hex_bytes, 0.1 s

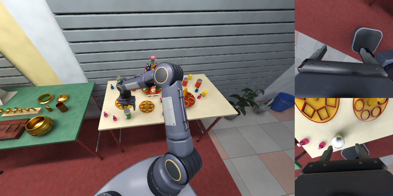R -139 629 480, 1 100 0, 99 -1 -11, 74. L -483 586 -107, 0 100 0, 85 0 53, 110. Base. Head -28 47. Camera 762, 0 73 68, 100 0 0

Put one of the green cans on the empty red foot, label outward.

8067AE81780080080053C8038048007F17FF803000800800800800800
